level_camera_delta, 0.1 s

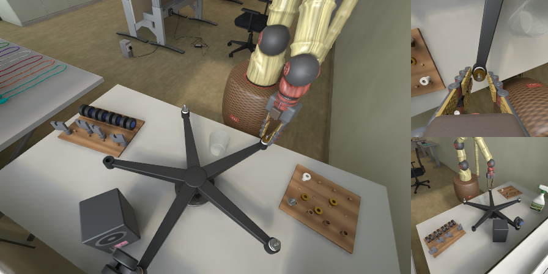R 269 533 445, 0 100 1, -67 -1 74, 33. Base. Camera 679, 4 78 63, 100 -6 0

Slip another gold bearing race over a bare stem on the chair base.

R499482500499500500504
